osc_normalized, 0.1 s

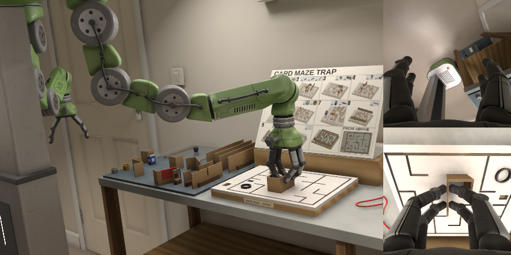R 433 -529 65, -1 0 -100, -4 100 0, 2, tips 18 -7 146, 18 10 146, -18 9 146, -18 -8 146. L 340 467 137, 0 0 -100, 83 -55 0, 126, tips 18 74 147, 18 -74 147, -18 -74 147, -18 74 147. Base. Camera -624 -1189 462, 71 68 -18, 68 -73 -10

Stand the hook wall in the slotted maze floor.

[0.000, 0.000, 0.000, 0.000, 0.000, 0.000, 0.92, 0.000, -0.013, 0.006, 0.000, 0.010, 0.006, 0.000, 0.010, 0.006, 0.000, -0.009, 0.005, 0.000, 0.000, 0.000, 0.000, 0.000, 0.000, -1.00, 0.000, 0.000, 0.000, 0.000, 0.000, 0.000, 0.000, 0.000, 0.000, 0.000, 0.000, 0.000, 0.000, 0.000, 0.000]
